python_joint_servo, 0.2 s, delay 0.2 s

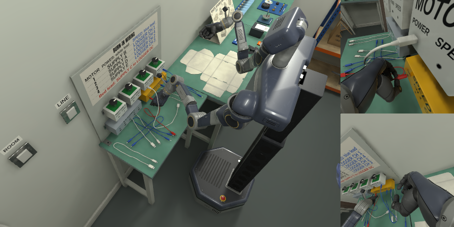R joints 53 44 -12 93 70 -104 41, 488 -324 372, 11 87 -48, 93 -26 -26, 6, tips 17 32 106, 18 63 108, 6 43 74, -10 40 66, -21 39 60. L joints -15 41 -29 51 -21 -86 143, 620 65 73, 53 -15 -84, 0 -99 17, 0, tips 17 -38 105, 19 -53 106, 7 -44 71, -10 -40 63, -21 -39 57. Torso joints 666. Base. Camera 70 819 1216, 28 -51 -81, -86 -51 2
right.servo_j([0.929, 0.773, -0.204, 1.630, 1.215, -1.817, 0.710])
right.gripper.move(0.006)
right.move_thumb(0.017, 0.032, 0.106)
right.move_index(0.018, 0.063, 0.108)
right.move_middle(0.006, 0.043, 0.074)
right.move_ring(-0.010, 0.040, 0.066)
right.move_little(-0.021, 0.039, 0.060)
left.servo_j([-0.269, 0.716, -0.498, 0.888, -0.374, -1.495, 2.488])
left.gripper.move(0.000)
left.move_thumb(0.017, -0.038, 0.105)
left.move_index(0.019, -0.053, 0.106)
left.move_middle(0.007, -0.044, 0.071)
left.move_ring(-0.010, -0.040, 0.063)
left.move_little(-0.021, -0.039, 0.057)
torso.move(0.666)
base.move(0.000, 0.000, 0.000)

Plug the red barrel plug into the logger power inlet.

right.servo_j([0.927, 0.775, -0.206, 1.624, 1.212, -1.814, 0.708])
right.gripper.move(0.007)
right.move_middle(0.006, 0.044, 0.073)
left.servo_j([-0.272, 0.737, -0.496, 0.858, -0.372, -1.474, 2.484])
left.move_thumb(0.021, -0.059, 0.091)
left.move_index(0.024, -0.033, 0.093)
left.move_middle(0.007, -0.044, 0.066)
left.move_ring(-0.010, -0.040, 0.059)
left.move_little(-0.021, -0.040, 0.053)
